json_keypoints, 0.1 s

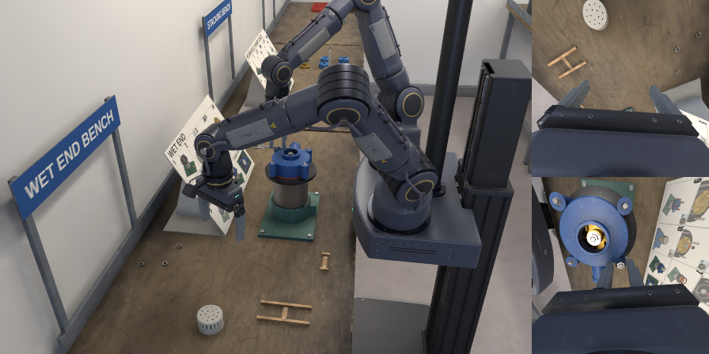R 406 -44 221, 1 0 -100, 99 16 1, 25. L 480 313 182, 0 0 -100, 85 -53 0, 110. Base. Camera 181 1218 888, 18 -84 -52, -98 -19 -3
{"right": {"points": [405.5, -43.6, 341.4, 384.0, -47.1, 221.3, 428.3, -40.1, 221.5]}, "left": {"points": [480.4, 313.6, 301.6, 535.2, 279.1, 181.5, 424.8, 347.8, 181.7]}, "base": [0.0, 0.0, 0.000]}

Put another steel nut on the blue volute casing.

{"right": {"points": [405.0, -48.5, 363.7, 383.6, -51.9, 243.5, 427.9, -44.9, 243.8]}, "left": {"points": [501.6, 315.3, 288.9, 541.8, 293.9, 169.1, 458.1, 327.1, 168.9]}, "base": [-0.1, 0.1, 0.000]}
